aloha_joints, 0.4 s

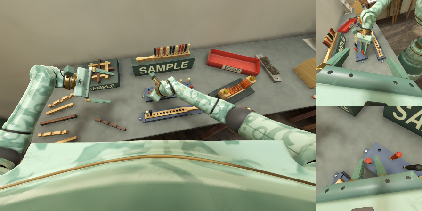R joints 36 12 -65 75 -158 54 -18, 468 40 65, 34 48 -81, 84 -54 4, 30. L joints 9 40 -9 100 130 -94 109, 390 208 241, 8 -89 -44, -92 11 -38, 110. Torso joints 511. Camera 85 0 678, 45 -1 -90, -1 -100 0
[0.160, 0.706, -0.155, 1.744, 2.273, -1.633, 1.910, 1.00, 0.634, 0.204, -1.141, 1.302, -2.751, 0.941, -0.323, 0.28, 0.511]

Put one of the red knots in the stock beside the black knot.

[0.160, 0.706, -0.155, 1.743, 2.273, -1.633, 1.910, 1.00, 0.630, 0.203, -1.139, 1.302, -2.762, 0.942, -0.311, 0.11, 0.511]
